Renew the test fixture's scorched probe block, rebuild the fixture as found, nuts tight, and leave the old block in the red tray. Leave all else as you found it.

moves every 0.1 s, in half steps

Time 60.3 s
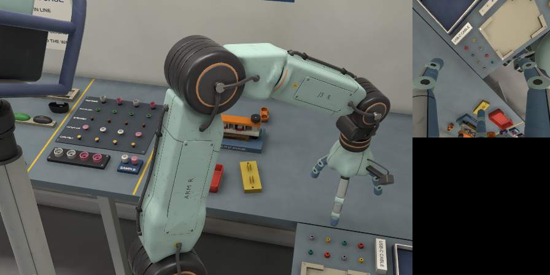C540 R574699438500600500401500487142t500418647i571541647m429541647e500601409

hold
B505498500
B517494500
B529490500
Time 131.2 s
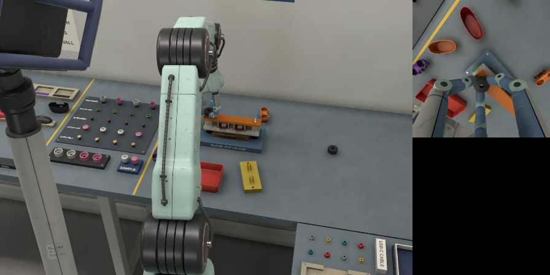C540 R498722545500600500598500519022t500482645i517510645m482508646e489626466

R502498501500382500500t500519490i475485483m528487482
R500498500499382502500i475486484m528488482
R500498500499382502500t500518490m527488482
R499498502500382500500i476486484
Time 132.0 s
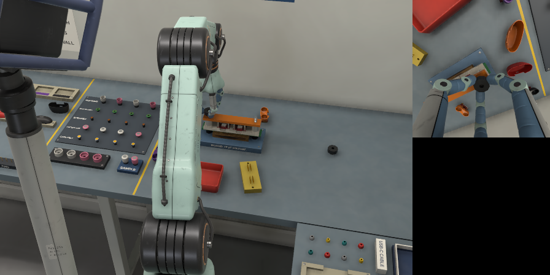C540 R499722545500600500460500592022t500481645i517510645m482508646e489625466

R498498499500384500500
R498498499500382500500
R498498499500384500500
R498498499500380500500
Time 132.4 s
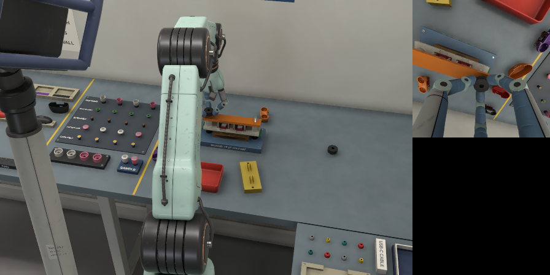C540 R499722545500600501403500526022t500481645i517510645m482508646e489625466

R498498499498384499500
R498498499498382499500
R498498499500382500500
R499498498500388500500
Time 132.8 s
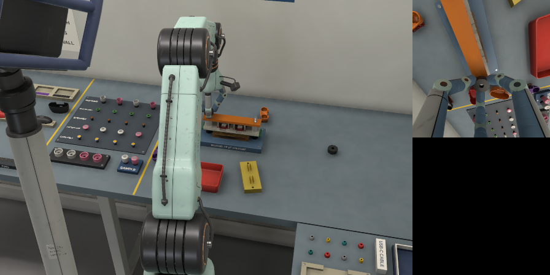C540 R498722545500600500419500441022t500481645i517510645m482508646e489626466

R501498498500432500500m528489482
hold
Rt500516492i478488486m526491485
Rt500512494i482491490m521494489
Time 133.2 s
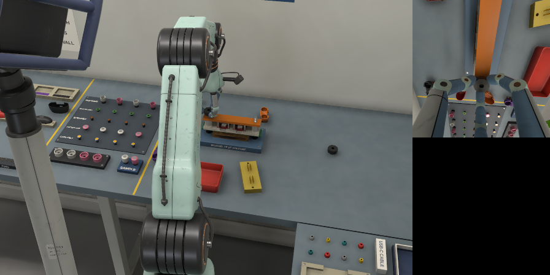C540 R498722545500600500441500420023t500481645i517510645m482508646e489626466

Rt500510496i485493493m517494492
R501498498500502500500t500504499i494497498m506498498
R501498498500506500500t500499500i500501500m499500500
R501500498500516500500t500497500i502502500m497501500
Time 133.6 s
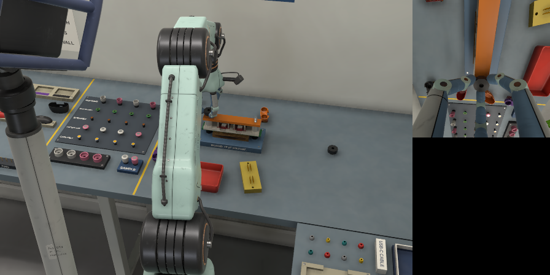C540 R498722545500600500439500421025t500480646i518510646m481509646e489626466

R500500500500530500500t500496499i504503499m496502499
R500500500500566500500t500494500i505504500m495503500
R500500500500600500500m496503500
R500500500500612500500t500497501
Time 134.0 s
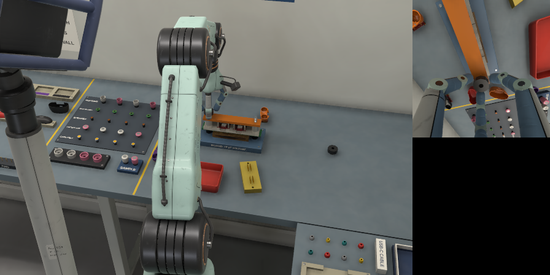C540 R498722545500600500409500458036t500474646i523513646m477512646e489626466

R500500500500616500500
R500500500500616500500i501500501
R500500500500616500500m500501500
R500500500500618500500
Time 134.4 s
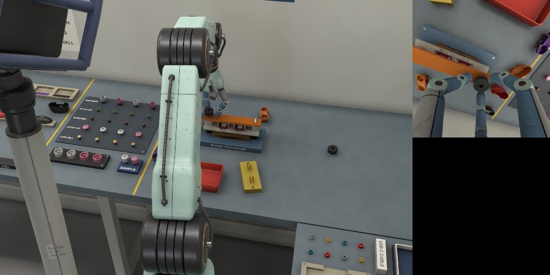C540 R498722545500600500410500544039t500473646i524514647m476513646e489625466

R500500500500618500500
R500500500500616500500
R500500500500616500500
R500500500500616500500
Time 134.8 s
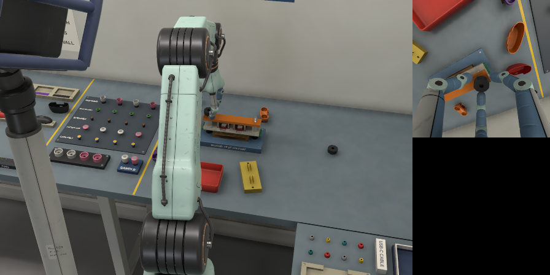C540 R498722545500600500478500597039t500473646i524514647m476514646e489625466

R500500500500618500500
R500500500500618500500
R500500500500616500500
R500500500500618500500
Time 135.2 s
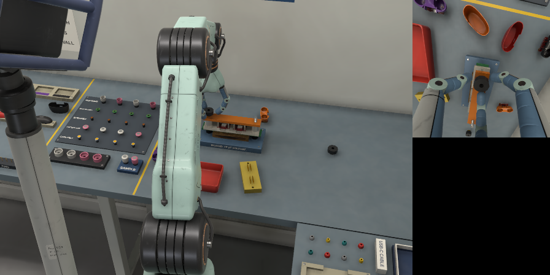C540 R498722545500600500562500578039t500473646i524514647m476514646e489625466

R500500500500616500500
R500500500500616500500
R500500500500618500500
R500500500500618500500
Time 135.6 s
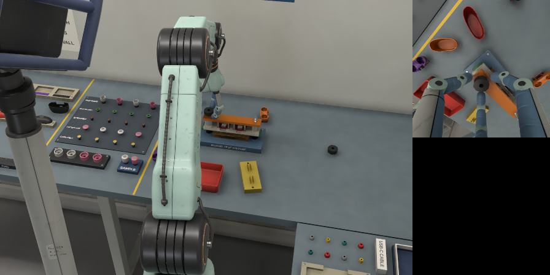C540 R498722545500600500600500501039t500473646i524514647m476514646e489626466

R500500500500618500500
R500500500501616498500
R500500500501616498500
R498500499500616500500
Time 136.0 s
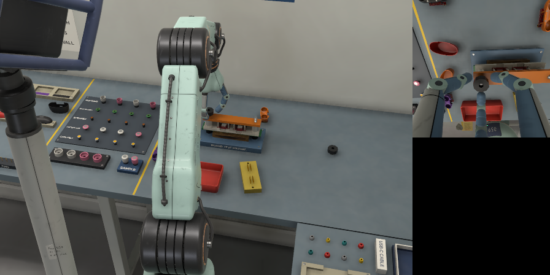C540 R498722545500600500563500422039t500473646i524514647m476514646e489626466

R500500500500608500500
R500500500500566500500
R500500500500524500500
hold
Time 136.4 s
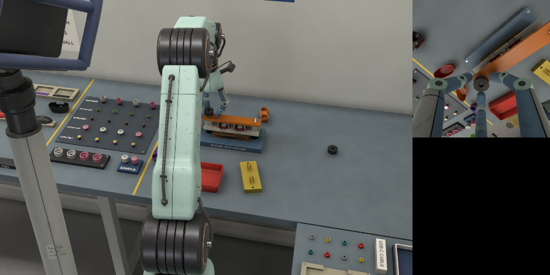C540 R498722545500600500516500401039t500473646i524514647m476514646e489626466

hold
R500500500500498500500t500505500i495497500m504498500
R500500500500496500500
R500500500500486500500t500505500i495497500
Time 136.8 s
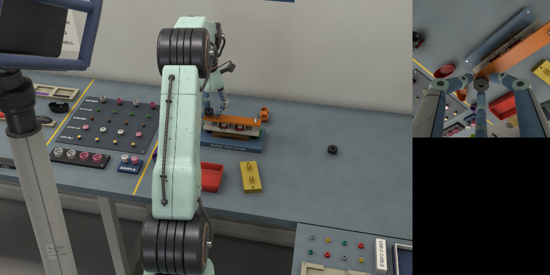C540 R498722545500600500517500401033t500476646i521512647m478513646e489626466

R500500500500472500500t500504500i496498500m504498500
R500500500500438500500
R500500500500402500500t500509496i488493494m511494495
R500500500500388500500t500519490i476485484m523487486
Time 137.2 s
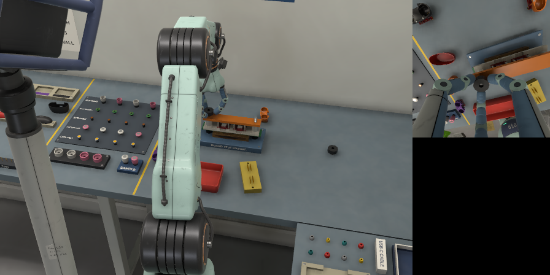C540 R498722545500600500559500419026t500479646i518511647m481510646e489626466

R500500500500384500500t500525485i469481476m531483478
R500498500500384500500t500522488i472483480m528485481
R500496500500384500500
R500496500499384502500t500522488i472483480m529486481
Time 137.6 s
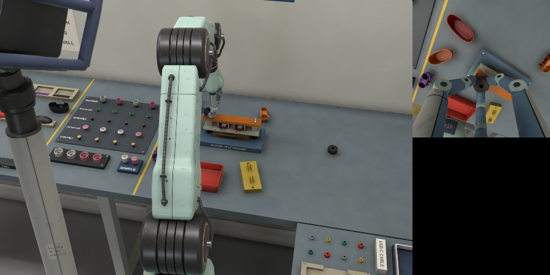C540 R498722545500600500600500494022t500481645i516510645m482509645e489626466

R500498500499386502500i472483479
R500498500500384500500
R500496500500384500500
R500496500500384500500
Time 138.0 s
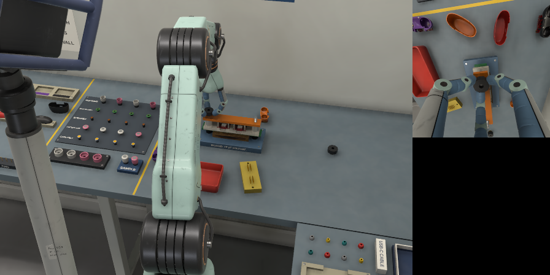C540 R498722545500600500569500573022t500481645i516510645m482509645e489626466

R500498500500384500500
R500498500500386500500
R500496500500386500500
R500496500500384500500m529487481
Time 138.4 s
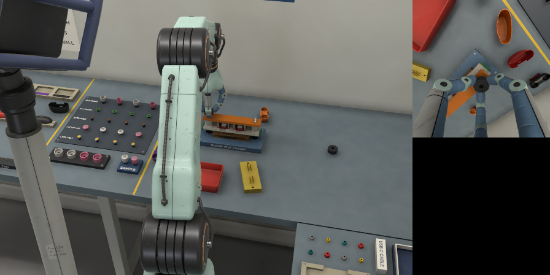C540 R498722545500600500488500599022t500481645i516510645m482509645e489625466

R500498500500384500500
R500498500500384500500
R500496500500384500500
R499496502498384499500
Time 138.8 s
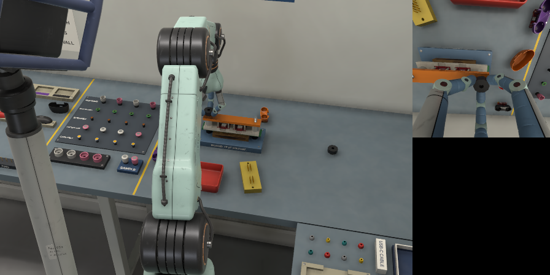C540 R499722545500600501416500554022t500481645i517510645m482509645e489625465

R500498500498384499500i472483479m530487480
R498498499500384500500
R498496499500386500500
R498496499500384500500
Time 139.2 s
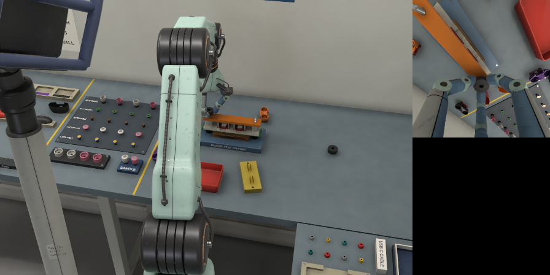C540 R499722545500600500404500471022t500481645i517509645m483510645e489625466

R498498499500384500500
R500496500500384500500
R500496500500394500500
R501494498500434500500
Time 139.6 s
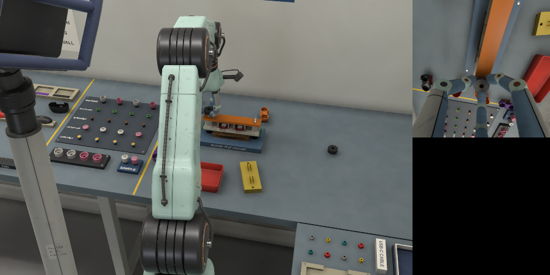C540 R498721545500600501460501408022t500481645i518509645m484510645e489625466

R501494498i469485479m528486481
R500496500
R500498500500500500500
hold
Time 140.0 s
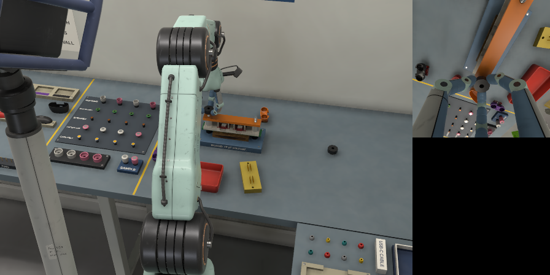C540 R498720545500600501470501405022t500482645i518509646m484511645e489625465

hold
R500480500t500519490i472487482m525487484
R502462499500502500500t500515493i477490488m520490489
R522464495500516500500t500511495i481492491m516492492
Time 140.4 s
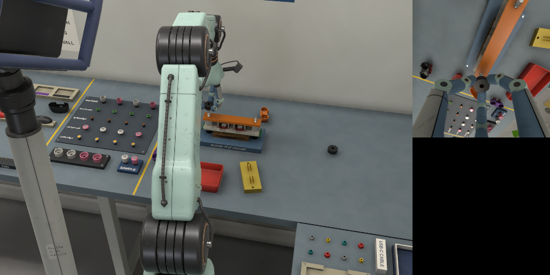C540 R499715545500600501467501405023t500481645i518510646m483511645e489624464

R546472491498532499500t500509496i484494492m513494493
R568482485500548500500t500507497i486495493m511495495
R586490479500564500500t500503499i491498497m506498498
R591496479500570500500i492497497
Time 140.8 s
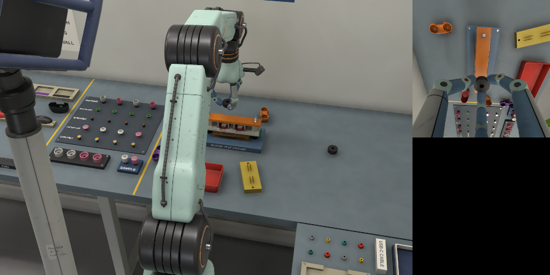C540 R515712541500600500433500426024t500481646i518511646m482511646e494622462

R592502481500570500500i491497496m507498497
R594508480500570500500i490496495m508497496
R592512479500570500500
R590518480498570499500i491496496
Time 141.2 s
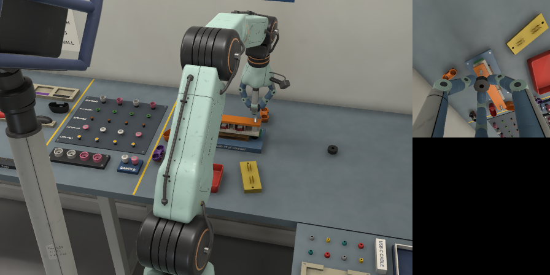C540 R536714537499600500404500471025t500481646i517511646m482511645e503623461

R590524480499572498500
R588532482501572498500
R580544480500568500500i492497497m507498498
R564560484500556500500
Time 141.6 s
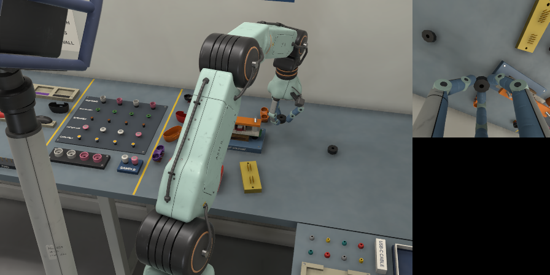C540 R554722533499600500403499523025t500481646i518511646m482511646e512628463

R546574491501540498500
R524584496501520498500
R507580498
R501562498
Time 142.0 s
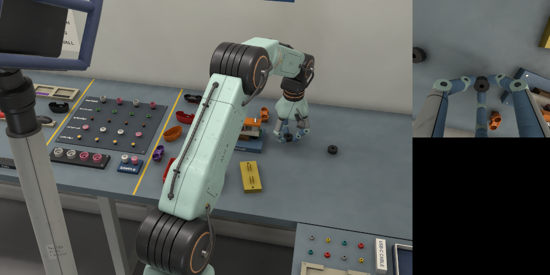C540 R559740532500600500407500536025t500481646i518511646m482511646e518636467

R498538499500500500500
R500520500
R500512500
hold
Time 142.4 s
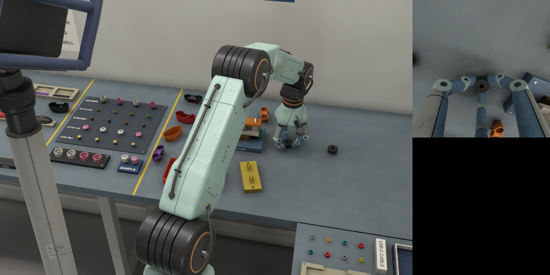C540 R559744532500600500407500536025t500481646i518511646m482511646e518639468

hold
R500500500t500502499i494497498m506498498
R500498500t500501499i498499499m502499499
Rt500499500i501501500m499501500
Rt500497500i503502500m497502500
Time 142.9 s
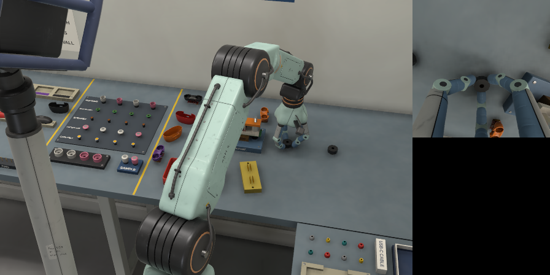C540 R559744532500600500407500536027t500480646i519511646m481511646e518638468

Rt500495500i504503500m496503500
Rt500493500i505503500m494503500
Rt500494501i504502500m496502501
Rt500497501m498500501
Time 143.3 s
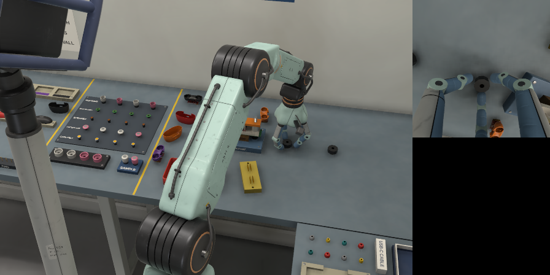C540 R559743532500600500407500536039t500473646i523514646m476514646e518638468

R500490500t500491500i508504500m493504500
R500474500t500492500
R500452500i506503500m494503500
R500428500
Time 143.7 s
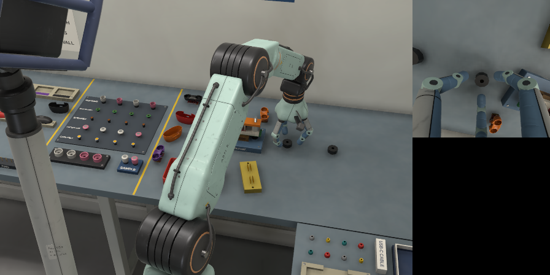C540 R559738532500600500407500536054t500465646i530518646m470518646e517636467

R491414502500512500500
R476410506499532502500
R453418512501556502500
R433432517503576503500
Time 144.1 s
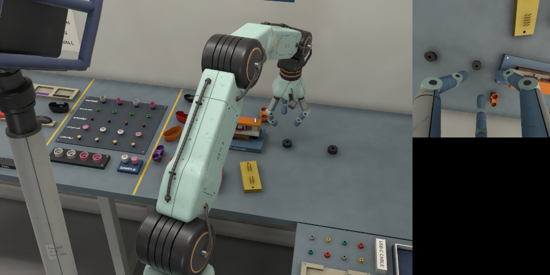C540 R553719534499600501418499557055t500464646i531518646m469518647e512628462

R418448522503588503500
R411462524503592505500
R406478525503592503500
R404490526504594501500
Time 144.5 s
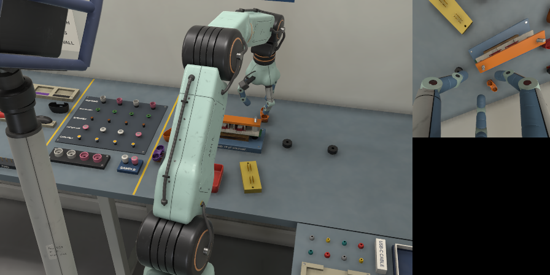C540 R534710539499600505473495596056t500464646i531518646m469518647e502621459

R409514523504580501500
R420540520504562501500
R449556513504538501500
R480564505
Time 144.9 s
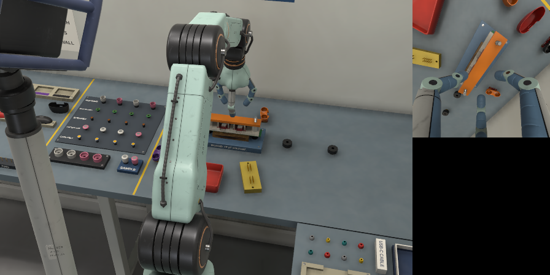C540 R517717543502600507520492598056t500464646i531518646m469518647e495621461

R498554501
R500538500
R501520498
R501510498
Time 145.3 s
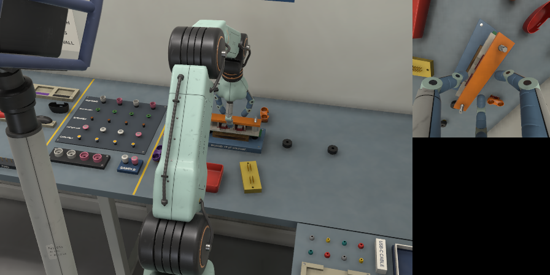C540 R517726543502600507521492597056t500464646i531518646m469518647e496624464

hold
hold
Rt500501500i499499500m501500500
R499500502t500505500i496497500m504498500
R499502502
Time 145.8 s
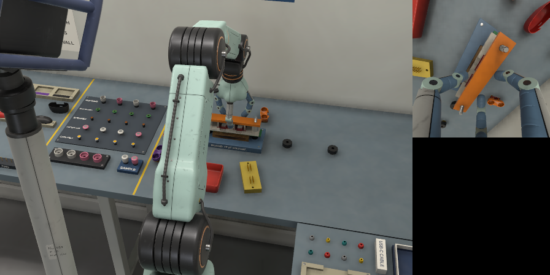C540 R517726543502600508521492597053t500466646i530517646m470517647e496624464

Rt500504500i496498500m504497500
R500500500500502500500t500504500i496498500m504497500
Rt500502499i498499499m502499499
Rt500504499i494497498m506497498
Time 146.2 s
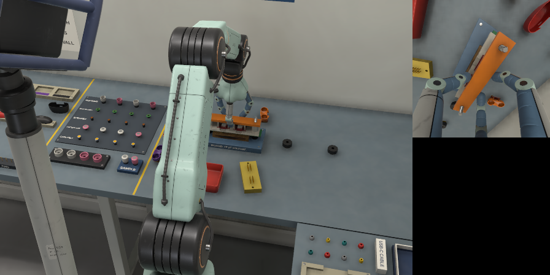C540 R517727543502600508522492597043t500470646i526515646m474515647e496624464

Rt500504499
hold
Rt500504499
Ri497497499m503497499
hold
